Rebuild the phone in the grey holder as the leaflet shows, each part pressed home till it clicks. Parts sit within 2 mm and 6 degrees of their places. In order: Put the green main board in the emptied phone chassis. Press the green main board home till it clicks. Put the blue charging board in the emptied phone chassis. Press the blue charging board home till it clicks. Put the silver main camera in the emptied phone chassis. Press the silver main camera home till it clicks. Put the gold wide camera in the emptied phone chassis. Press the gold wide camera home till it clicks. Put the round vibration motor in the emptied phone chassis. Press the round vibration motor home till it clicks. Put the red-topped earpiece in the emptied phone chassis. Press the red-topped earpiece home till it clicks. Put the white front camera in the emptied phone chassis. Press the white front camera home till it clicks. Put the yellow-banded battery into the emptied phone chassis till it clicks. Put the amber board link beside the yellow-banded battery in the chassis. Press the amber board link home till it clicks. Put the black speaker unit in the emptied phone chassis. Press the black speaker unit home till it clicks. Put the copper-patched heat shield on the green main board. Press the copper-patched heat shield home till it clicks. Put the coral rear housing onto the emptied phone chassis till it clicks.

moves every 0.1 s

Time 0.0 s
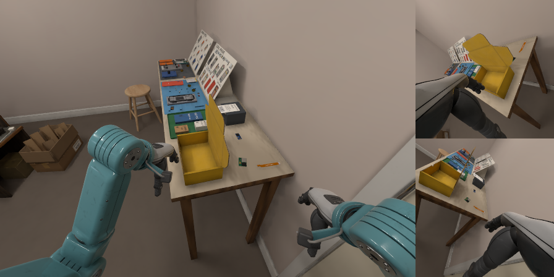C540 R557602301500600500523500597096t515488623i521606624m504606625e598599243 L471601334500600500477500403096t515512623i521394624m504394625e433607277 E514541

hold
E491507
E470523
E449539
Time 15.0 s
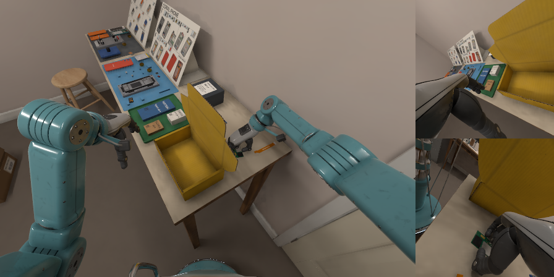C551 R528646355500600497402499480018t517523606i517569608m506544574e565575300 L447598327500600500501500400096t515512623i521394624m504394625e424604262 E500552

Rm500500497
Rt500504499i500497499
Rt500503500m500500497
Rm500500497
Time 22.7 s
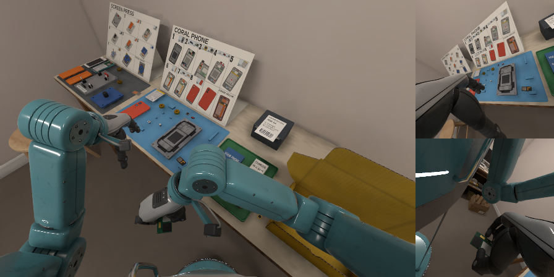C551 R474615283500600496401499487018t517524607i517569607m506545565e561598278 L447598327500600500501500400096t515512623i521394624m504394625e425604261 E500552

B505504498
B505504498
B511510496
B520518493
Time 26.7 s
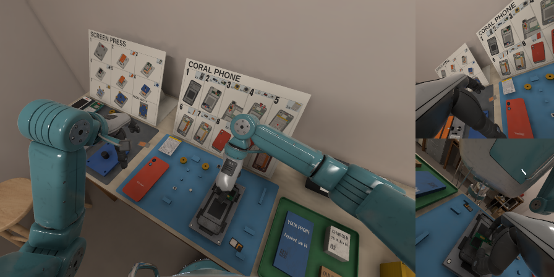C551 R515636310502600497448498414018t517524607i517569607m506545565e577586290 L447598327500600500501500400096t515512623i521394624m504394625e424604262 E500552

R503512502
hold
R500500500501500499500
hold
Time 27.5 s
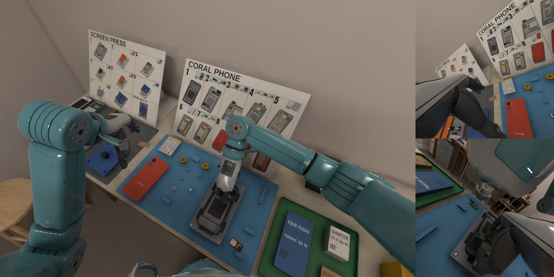C551 R516639311508599494453498412018t517524607i517569607m506545565e573585292 L447598327500600500501500400096t515512623i521394624m504394625e424604262 E500552

R498501502495499489500e480488513
R499502501496499493500
R500503501e496492507
R500503500e501495504
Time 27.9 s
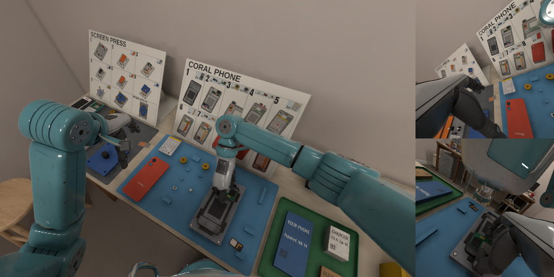C551 R516640311519598488454498411018t517524607i517569607m506545565e567581296 L447598327500600500501500400096t515512623i521394624m504394625e424604262 E500552

R501502500e502496503
Re501498502
hold
hold
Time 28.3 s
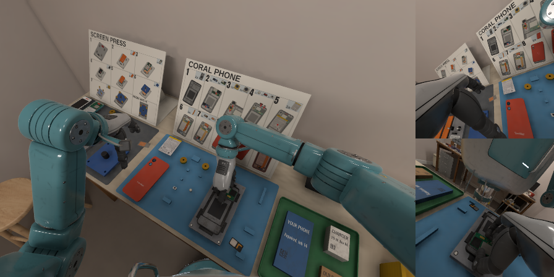C551 R516641311519598488454498411018t517524607i517569607m506545565e568580297 L447598327500600500501500400096t515512623i521394624m504394625e424604262 E500552

hold
R500501500500500499500t500502499i500498500
R500501500499500498500t501500500i500499500
R499500500t500499500i500501500
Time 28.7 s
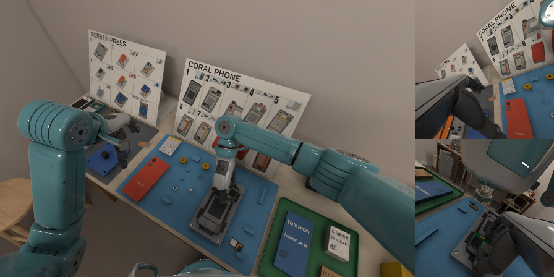C551 R516641311520597488454498411018t517524607i517569608m506545565e567580297 L447598327500600500501500400096t515512623i521394624m504394625e424604262 E500552

R499499500t500498500i500502499
R501495500502500500500t499497500i500503500
R502491502505500500500t498493500i499507500m500499504
R505489508508500499500t498488507i498512507m500500506
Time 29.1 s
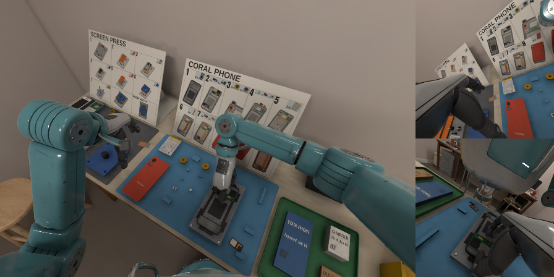C551 R516638312521598492454503411025t516519607i517574608m506544567e568580297 L447598327500600500501500400096t515512623i521394624m504394625e424604262 E500552

R508489513510499499500t499489508i499511508m500499507
R509493515510499499500i499508507m500500505
R509497513509500499500t500497503m500500503
R505499509m500500502
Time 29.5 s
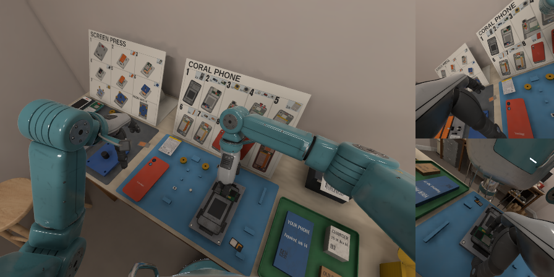C551 R520636318522597506454515413040t515509615i515584616m506544573e573577298 L447598327500600500501500400096t515512623i521394624m504394625e424604262 E500552

hold
hold
hold
R501501500
R501505500
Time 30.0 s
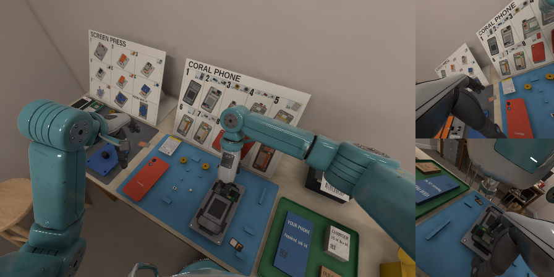C551 R520636319522597506454516412039t515510615i515584616m506544574e573577298 L447598327500600500501500400096t515512623i521394624m504394625e424604262 E500552

R501509500501500500500
R501510499
R502510500
R503511501
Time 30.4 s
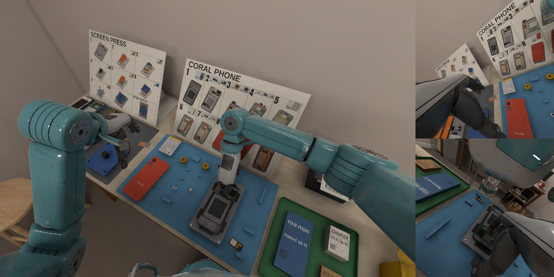C551 R520638319521598506454515412039t515510615i515583615m506544574e573578298 L447598327500600500501500400096t515512623i521394624m504394625e424604262 E500552

Ri500502502
R503509501i500502503
Ri500503503
Ri499503504
Ri499504504
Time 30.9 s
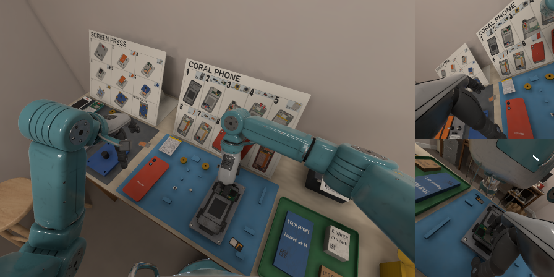C551 R520638319520598505454514412038t515510615i516582615m506544574e573578298 L447598327500600500501500400096t515512623i521394624m504394625e424604262 E500552

hold
R502502501501500498500t500505493i500497494
R500489500501500499500i500497493
R499478500501500500500t501505493i501496493
R499473500t500501500i500499501
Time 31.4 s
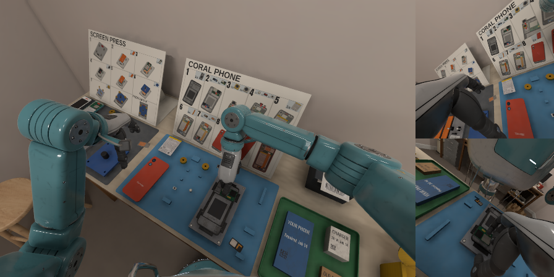C551 R520634318520598505454514412032t515515609i516579609m506544574e574576298 L447598327500600500501500400096t515512623i521394624m504394625e424604262 E500552

R499480500t500505499i500496499m500500498
Rt500502499i500498499m500500501
R500498500t501504498i501496497m500500499
Rt501506498i501494497m500500497
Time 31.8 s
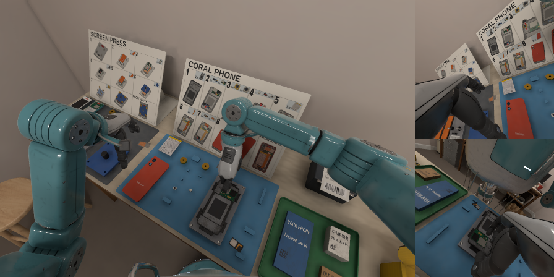C551 R520629318520598506454515412027t516518607i516576608m506543574e575575299 L447598327500600500501500400096t515512623i521394624m504394625e424604262 E500552

Rt500498499i500502499m500500501
Rm500500502
Ri499505501e503489506
Rt500498500e505478511
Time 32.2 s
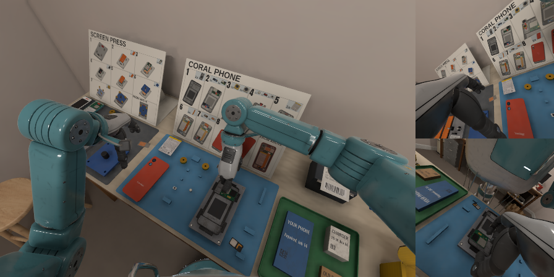C551 R520629318521598506454515412029t516517607i516577607m506543574e575573300 L447598327500600500501500400096t515512623i521394624m504394625e424604262 E500552

Re505472513
R500500500e503472513
Re501473512
Re499473511
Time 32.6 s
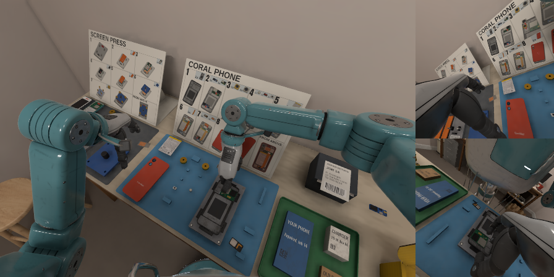C551 R520629318521598506454515412029t516516607i516578607m506544574e577562305 L447598327500600500501500400096t515512623i521394624m504394625e424604262 E500552

Re497472510
Re494472509
Re492473508
Re492476506
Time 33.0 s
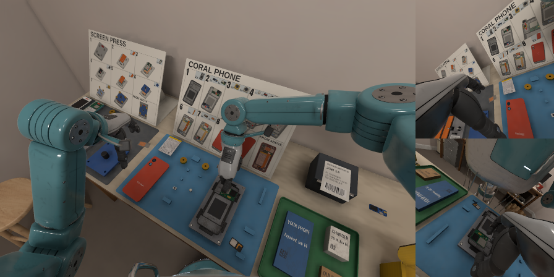C551 R520629318521598506454515412029t516516607i516578607m506544574e575550309 L447598327500600500501500400096t515512623i521394624m504394625e424604262 E500552

hold
hold
hold
R501490500500501500500
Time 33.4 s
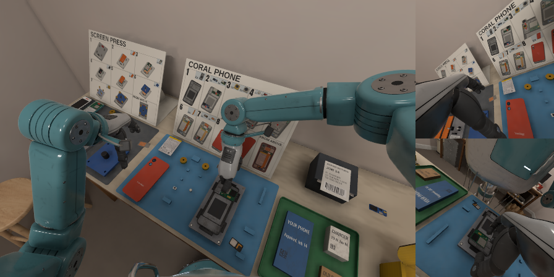C551 R520629318521598506454515412029t516516607i516578607m506544574e573547310 L447598327500600500501500400096t515512623i521394624m504394625e424604262 E500552

R504481500500504501500
R515475498499509501500e526482496
R529476496499514501500e539480491
R542482494499517501500e551484483
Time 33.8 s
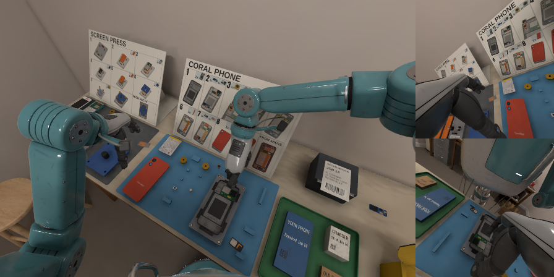C551 R526620318520598503444514418029t516516607i516578607m506544574e584540308 L447598327500600500501500400096t515512623i521394624m504394625e424604262 E500552

R550489492499519502500e557490475
R555495491499519502500e557494469
R555499491499519502500e554496464
R555500491499520502500e549498460
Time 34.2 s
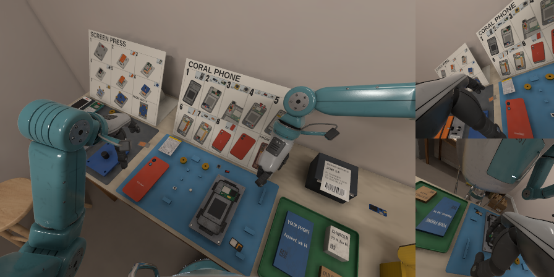C551 R548617314517599497423511437029t516516607i516578607m506544574e607537296 L447598327500600500501500400096t515512623i521394624m504394625e424604262 E500552

R555500491499520502500e544499457
R555500491500519502500e539500455
R555501491500519501500e535501452
R556501491500520501500e529502452
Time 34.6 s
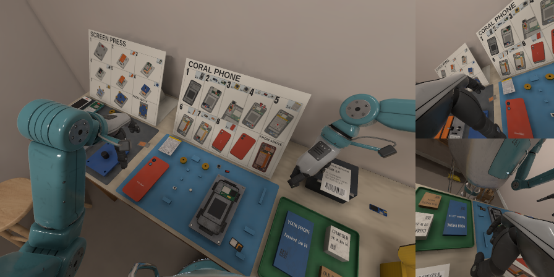C551 R571617310512599493408509461029t516516607i516578607m506544574e625537277 L447598327500600500501500400096t515512623i521394624m504394625e424604262 E500552

R556500491500519501500e523500455
R555500491500519502500
R554500491500519502500
R555500491500520501500
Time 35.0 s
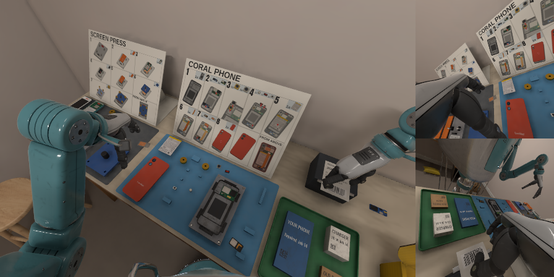C551 R594617307507599490401506488029t516516607i516578607m506544574e633538257 L447598327500600500501500400096t515512623i521394624m504394625e424604262 E500552

R556501490501520501500
R556502491501519501500
R555504491501519501500
R552512491501520501500
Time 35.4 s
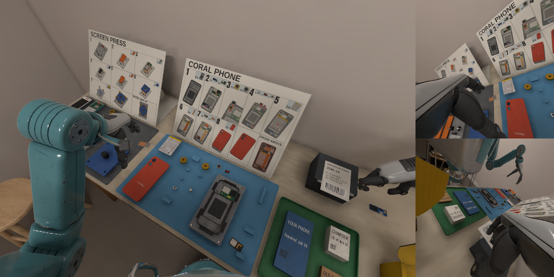C551 R617617303502599490402503517029t516516607i516578607m506544574e636538244 L447598327500600500501500400096t515512623i521394624m504394625e424604262 E500552

R548521492501520501500
R537531494501518500500
R525537496501516500500
R513534498501512500500
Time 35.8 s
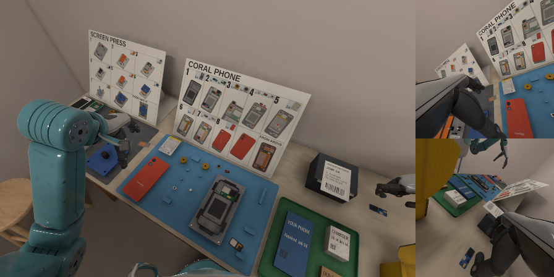C551 R633629301497600491409501542029t516516607i516578607m506544574e636540245 L447598327500600500501500400096t515512623i521394624m504394625e424604262 E500552

R505525499501507499500
R500513499501503499500
hold
hold
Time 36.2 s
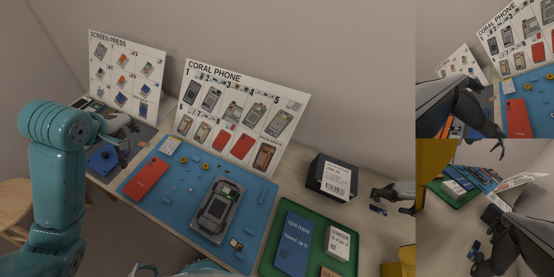C551 R634636300497600493413501548029t516516607i516578607m506544574e635542247 L447598327500600500501500400096t515512623i521394624m504394625e424604262 E500552

R500500500
hold
R500504500
R500512500
R501518500
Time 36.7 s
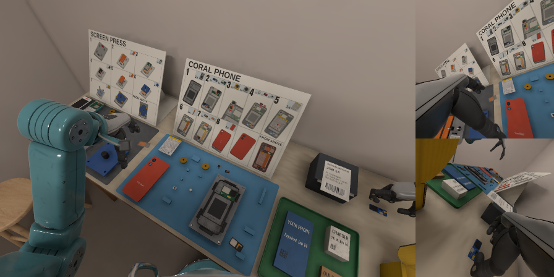C551 R634638300497600493413501548029t516516607i516578607m506544574e635543249 L447598327500600500501500400096t515512623i521394624m504394625e424604262 E500552

R501521501e496514511
R501519501e496515508
R500515499
R500509500
